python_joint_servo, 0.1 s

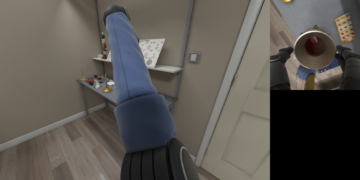R joints 146 35 103 62 64 60 -50, 464 -1037 1019, 0 0 -100, -84 -55 0, 142, tips 0 -83 177, 15 81 178, -15 81 179. Torso joints 430. Base. Head -72 22. Camera 83 -97 1283, 28 -88 -39, -95 -31 0
arm.servo_j([2.545, 0.612, 1.792, 1.091, 1.125, 1.054, -0.877])
arm.gripper.move(0.142)
arm.move_thumb(0.000, -0.083, 0.177)
arm.move_index(0.015, 0.081, 0.178)
arm.move_middle(-0.015, 0.081, 0.179)
torso.move(0.430)
base.move(0.000, 0.000, 0.000)
head.move(-1.259, 0.390)

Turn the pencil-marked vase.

arm.servo_j([2.538, 0.609, 1.787, 1.099, 1.124, 1.040, -0.883])
arm.move_index(0.015, 0.082, 0.178)
arm.move_middle(-0.015, 0.082, 0.178)
head.move(-1.258, 0.390)
